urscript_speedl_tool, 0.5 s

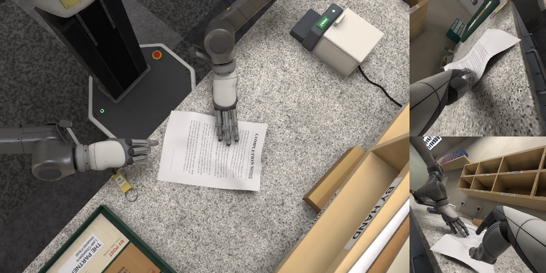R -156 859 182, 62 73 28, 78 -62 -12, 19, tips 15 26 134, 17 76 135, 7 47 80, -11 43 71. L 66 966 316, 27 96 -3, 7 2 100, 40, tips 31 -105 100, 29 -155 105, 4 -167 106, -19 -156 106. Camera 953, -1 97 23, 100 1 0

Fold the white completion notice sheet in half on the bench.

speedl(in_tool([-0.031, 0.159, -0.040, 0.52, 0.02, 0.21]), a=5) # right
rq_move(208) # right
set_thumb([0.000, 0.000, 0.000]) # right
set_index([0.000, 0.000, 0.000]) # right
set_middle([0.000, 0.000, 0.000]) # right
set_ring([0.000, 0.000, 0.000]) # right
speedl(in_tool([0.013, -0.008, -0.060, 0.01, 0.00, 0.03]), a=5) # left
rq_move(156) # left
set_thumb([0.001, -0.002, -0.002]) # left
set_index([-0.002, -0.003, -0.002]) # left
set_middle([0.001, 0.001, 0.005]) # left
set_ring([0.000, 0.000, 0.000]) # left
